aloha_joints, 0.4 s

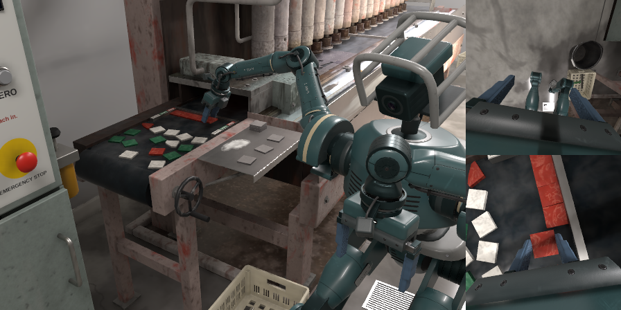R joints 44 142 -89 76 -51 49 8, -21 -804 838, 8 -42 -91, -98 -19 0, 47. L joints 129 36 -100 102 -57 97 -115, 395 132 930, 0 0 -100, 0 -100 0, 110. Torso joints 153. Base. Camera 955 395 1433, -61 -66 -44, -73 68 -2
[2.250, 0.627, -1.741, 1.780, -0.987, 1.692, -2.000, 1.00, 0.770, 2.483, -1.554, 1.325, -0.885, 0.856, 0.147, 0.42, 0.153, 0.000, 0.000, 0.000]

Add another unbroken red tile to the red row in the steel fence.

[2.250, 0.627, -1.741, 1.780, -0.988, 1.692, -2.000, 1.00, 0.820, 2.486, -1.578, 1.280, -0.883, 0.883, 0.060, 0.38, 0.153, 0.000, 0.000, 0.000]
